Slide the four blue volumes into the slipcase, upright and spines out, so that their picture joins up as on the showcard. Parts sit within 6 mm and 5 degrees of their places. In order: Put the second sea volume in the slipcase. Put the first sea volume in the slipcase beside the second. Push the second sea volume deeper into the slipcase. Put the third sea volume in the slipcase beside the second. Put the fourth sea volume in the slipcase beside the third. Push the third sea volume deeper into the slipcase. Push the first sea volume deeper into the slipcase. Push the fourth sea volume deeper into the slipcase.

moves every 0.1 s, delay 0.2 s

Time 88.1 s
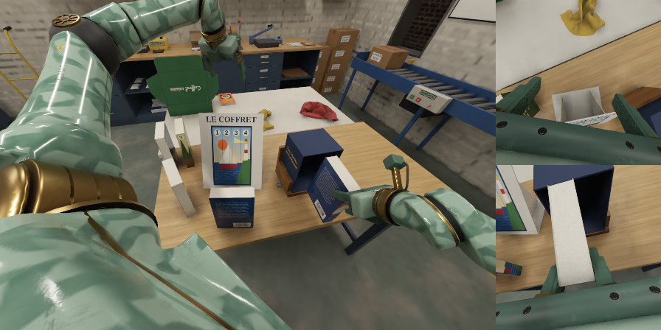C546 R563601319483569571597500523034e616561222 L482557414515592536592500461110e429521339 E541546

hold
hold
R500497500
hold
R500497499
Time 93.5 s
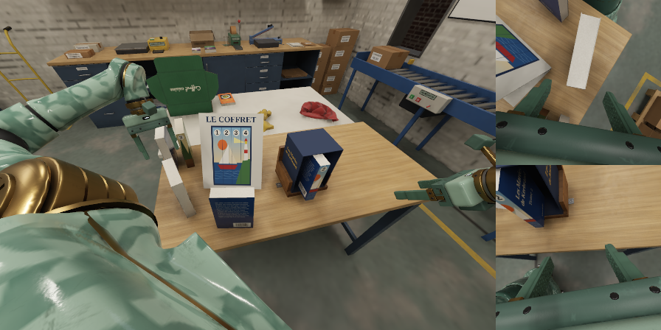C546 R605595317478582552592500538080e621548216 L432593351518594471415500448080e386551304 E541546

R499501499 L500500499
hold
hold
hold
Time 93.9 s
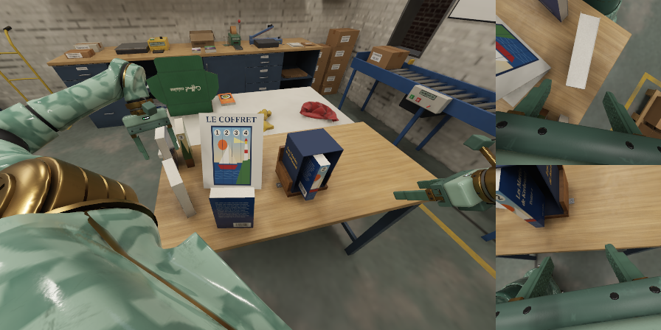C546 R605595317478583552592500538080e621548216 L432593351518594471415500448080e386551304 E541546

L503519495500500500474e500509497
L507537491e500515495
L508535491e499512494
L506527492e500510496
L505523492
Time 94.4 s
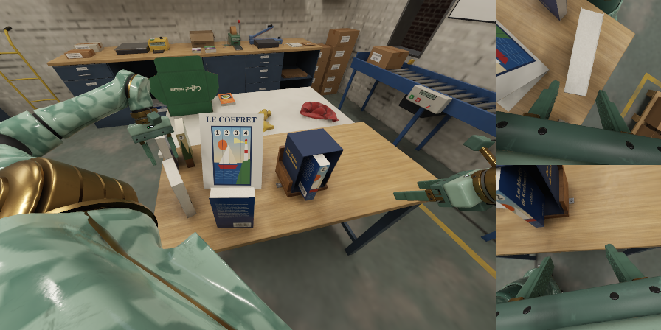C546 R605595317478583552592500538080e622548216 L434602349517594471415500448054e386555303 E541546

L504520493500499499492
L502512496
L500504498500500500460
L500501499500500500460
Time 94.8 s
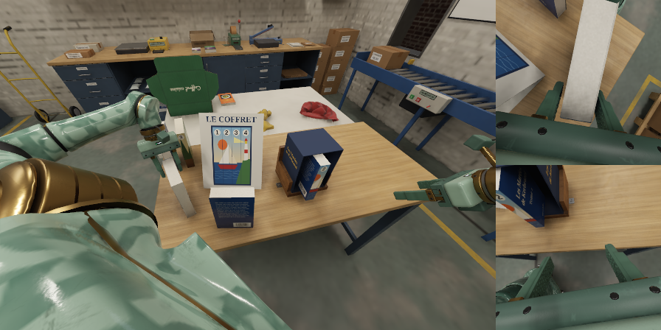C546 R605595317478583552592500538080e622548216 L436613346518594471415500447046e386558301 E541546

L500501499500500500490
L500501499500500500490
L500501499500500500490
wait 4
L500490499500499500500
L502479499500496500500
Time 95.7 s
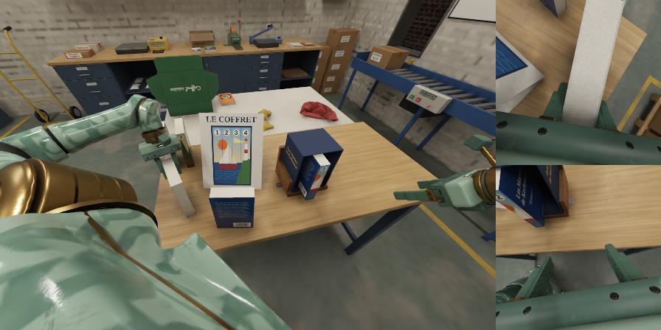C546 R605595317478583552592500538080e622548216 L436614346518594471415500447034e386558301 E541546

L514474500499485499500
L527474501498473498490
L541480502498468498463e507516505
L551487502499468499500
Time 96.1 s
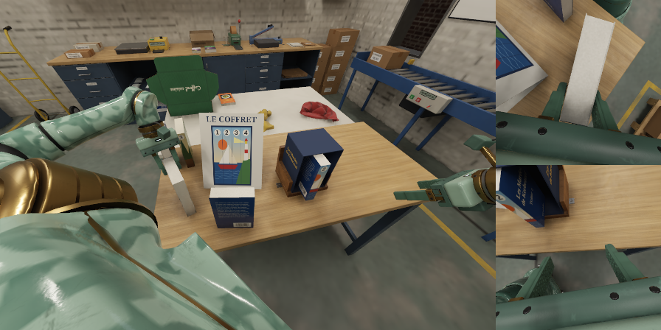C546 R605595317478583552592500538080e622548216 L441606346523594474425500434039e386558301 E541546

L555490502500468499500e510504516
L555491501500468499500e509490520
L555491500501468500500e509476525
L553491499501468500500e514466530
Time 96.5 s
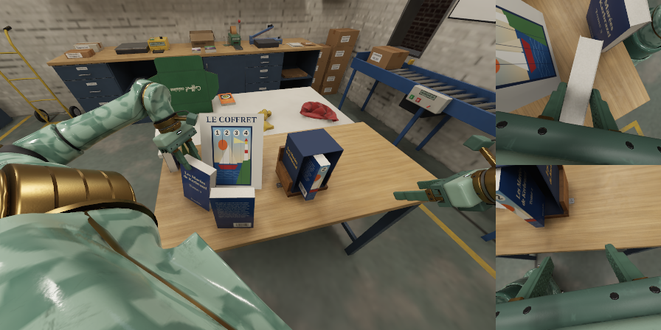C546 R605595317478583552592500538080e622548216 L462600347534593487466499406036e391560308 E541546

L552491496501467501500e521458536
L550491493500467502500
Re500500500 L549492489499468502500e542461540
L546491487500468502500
